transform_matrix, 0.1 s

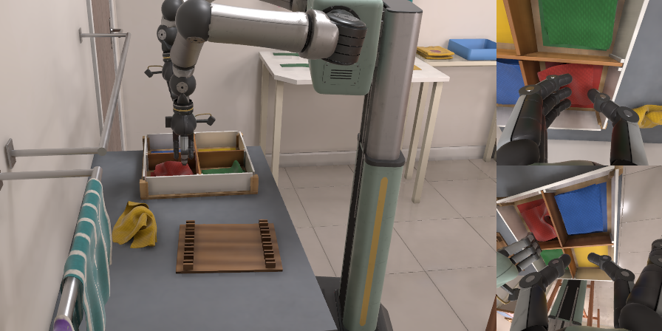R 541 -115 198, -13 19 -97, 8 -98 -20, 26, tips 0 -22 145, 23 103 129, 0 21 147, -23 103 129. L 495 70 101, 1 1 -100, -20 98 1, 24, tips 0 22 145, 23 -20 147, 0 -20 147, -23 -20 147. Base. Camera 241 1535 800, 3 -90 -44, -100 -5 3
right matrix: 0.988 0.078 -0.134 0.541 0.103 -0.976 0.190 -0.115 -0.116 -0.202 -0.973 0.198; gripper: 0.026; thumb: 0.000 -0.022 0.145; index: 0.023 0.103 0.129; middle: 0.000 0.021 0.147; ring: -0.023 0.103 0.129
left matrix: -0.980 -0.197 0.011 0.495 -0.197 0.980 0.008 0.070 -0.012 0.006 -1.000 0.101; gripper: 0.024; thumb: 0.000 0.022 0.145; index: 0.023 -0.020 0.147; middle: 0.000 -0.020 0.147; ring: -0.023 -0.020 0.147
base: 0.000 0.000 0.000

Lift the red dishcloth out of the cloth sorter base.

right matrix: 0.988 0.067 -0.140 0.535 0.095 -0.975 0.202 -0.121 -0.123 -0.213 -0.969 0.200; thumb: 0.000 -0.023 0.145; index: 0.023 0.102 0.129; ring: -0.023 0.102 0.129
left matrix: -0.980 -0.197 0.001 0.495 -0.197 0.980 0.010 0.074 -0.003 0.010 -1.000 0.097
base: 0.000 0.000 -0.001
